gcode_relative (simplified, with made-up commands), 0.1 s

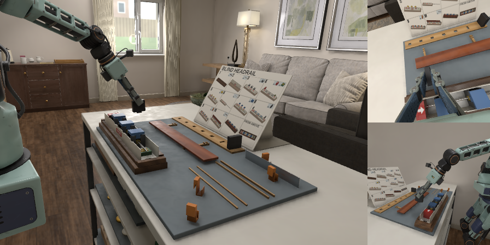R 556 449 145, 56 -9 -83, -17 -99 -1, 15. Base. Camera 41 -501 371, 60 75 -28, 79 -62 2

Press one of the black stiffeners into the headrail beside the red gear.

G91 G1 X-14.2 Y22.9 Z1.9 A0.0 B0.0 C0.0 S0.0
